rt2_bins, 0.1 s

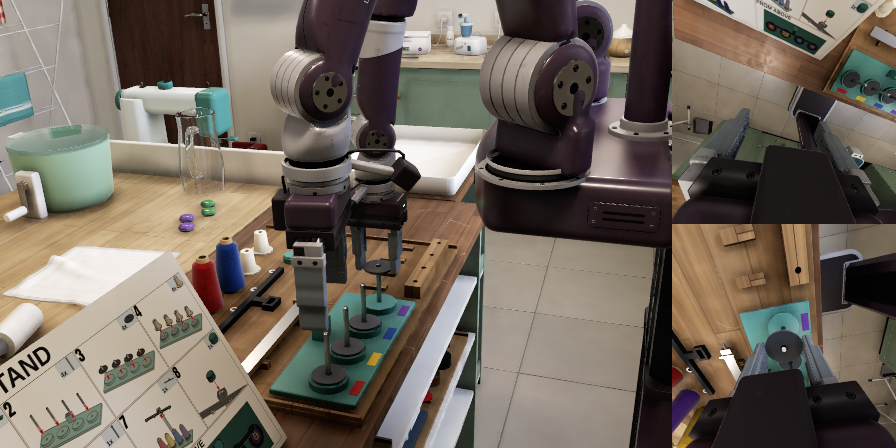R 334 -25 109, -1 -1 -100, -100 -1 1, 51. L 244 412 283, 0 -1 -100, 18 -98 1, 94. Base. Camera -40 1059 650, 35 -86 -38, -93 -36 -4

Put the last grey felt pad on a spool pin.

0 128 128 119 128 128 128 145 128 128 128 128 128 128 0 128 128 128
